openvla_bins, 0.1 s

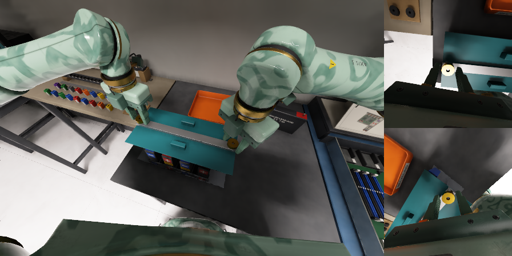R 112 39 348, 0 60 80, 55 67 -50, 39. L -163 -32 401, 0 60 80, 91 34 -25, 39. Base. Head 4 53. Camera 454, 0 -60 -80

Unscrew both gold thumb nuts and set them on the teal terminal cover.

128 128 127 128 153 162 90 128 128 128 128 153 162 90 128 128 128 128 128
